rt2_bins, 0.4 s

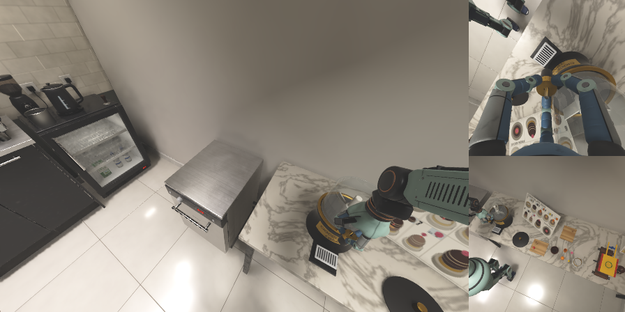R 398 45 225, -1 0 -100, 99 16 -1, 28, tips 0 -17 145, 14 8 145, -28 15 145. Base. Camera 44 253 744, 63 38 -68, 52 -86 0

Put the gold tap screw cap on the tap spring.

0 129 129 128 127 127 92 231 128 124 129 133 130 131 121 132 131 128 128 128
